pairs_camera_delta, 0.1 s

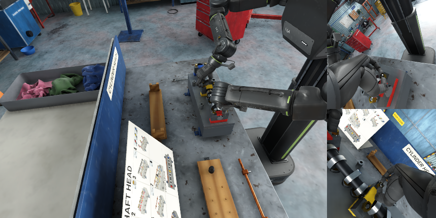R 199 -113 892, 9 68 73, -95 27 -14, 4, tips 14 26 91, 16 49 92, 6 37 53, -8 36 47, -19 35 43. L 267 8 771, 9 68 73, -48 67 -56, 4, tips 15 -26 91, 16 -49 92, 5 -38 53, -9 -36 47, -19 -35 43. Base. Camera 773, -9 -68 -73

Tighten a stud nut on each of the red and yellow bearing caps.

R: position x=+0 y=+2 z=+0 rotation rx=-1.5 ry=-11.5 rz=-12.4 grip=+2 thumb thumb_x=+0 thumb_y=-1 thumb_z=+0 index index_x=+0 index_y=+2 index_z=+0 middle middle_x=+0 middle_y=+0 middle_z=+0 ring ring_x=+0 ring_y=-1 ring_z=+0 little little_x=+0 little_y=+0 little_z=-1 | L: position x=-1 y=+1 z=+0 rotation rx=-1.5 ry=-11.5 rz=-12.4 grip=+1 thumb thumb_x=-1 thumb_y=+1 thumb_z=+0 index index_x=+2 index_y=+0 index_z=+1 middle middle_x=+0 middle_y=+0 middle_z=+0 ring ring_x=+0 ring_y=+0 ring_z=+0 little little_x=+0 little_y=+1 little_z=+0 | base forward=+0 left=+0 turn_left=+0.0
